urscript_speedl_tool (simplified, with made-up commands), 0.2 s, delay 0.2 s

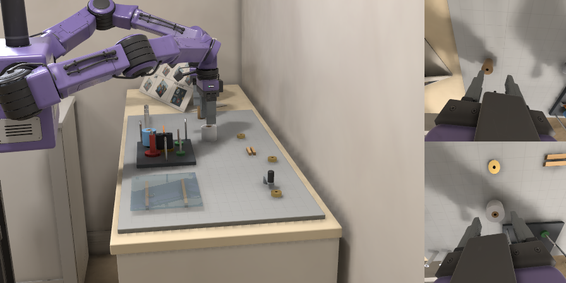R -23 488 1689, 0 100 -1, 25 -1 -97, 68. L -58 490 1910, -1 100 -1, -2 -1 -100, 49. Base. Camera 574, -1 32 95, 100 2 0

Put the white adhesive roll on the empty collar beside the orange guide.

right: speedl(in_tool([0.000, 0.000, 0.000, 0.00, 0.00, 0.00]), a=5)
right: rq_move(72)
left: speedl(in_tool([0.000, -0.006, -0.002, 0.00, 0.00, 0.00]), a=5)
left: rq_move(123)
set_base([0.000, 0.000, 0.00])
